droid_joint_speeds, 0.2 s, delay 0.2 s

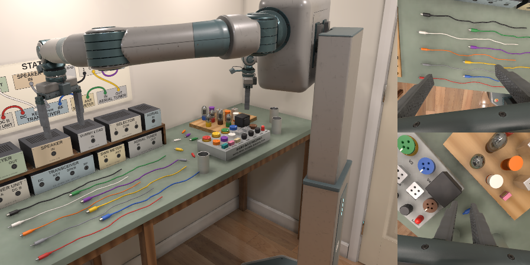R joints 5 69 -24 117 62 -82 9, 416 -475 965, 3 0 -100, 42 -91 1, 26. L joints 91 58 -97 79 -88 84 -160, 653 501 1143, 0 0 -100, 0 -100 0, 128. Torso joints 925. Base. Camera -340 1255 1577, 49 -79 -37, -86 -51 -3

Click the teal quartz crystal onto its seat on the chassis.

[0.46, -0.32, -0.03, -0.75, -0.13, -0.07, 0.01, 0.80, 0.00, 0.00, 0.00, 0.00, 0.00, 0.00, 0.00, 0.00, 0.000, 0.000, 0.000, 0.00]
